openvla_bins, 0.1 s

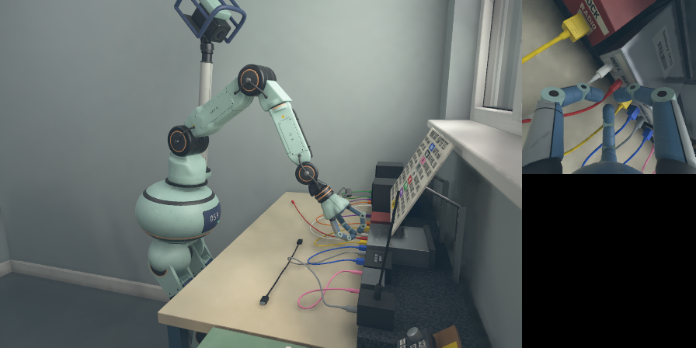R 304 194 1124, 62 78 -8, 2 -12 -99, 17, tips 0 -17 133, 13 8 133, -15 8 132. Base. Camera 487, -3 -98 -21

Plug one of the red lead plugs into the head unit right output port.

120 119 130 128 124 127 31 128 129 128 128 128 128 128 128 128 128 128 128
